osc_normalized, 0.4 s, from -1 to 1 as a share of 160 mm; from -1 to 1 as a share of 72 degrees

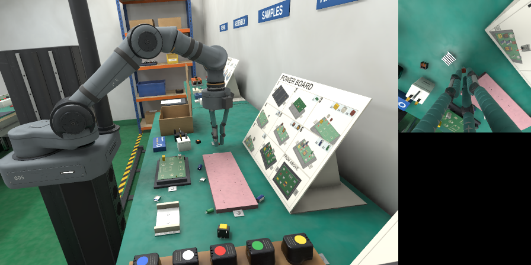R -30 568 37, -1 -1 -100, 5 100 -1, 14. Base. Camera 775 440 396, -93 7 -36, 10 99 -7

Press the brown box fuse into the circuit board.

[0.262, -0.263, 0.055, -0.157, -0.052, -0.393, 0.83, 0.000, 0.000, 0.000]
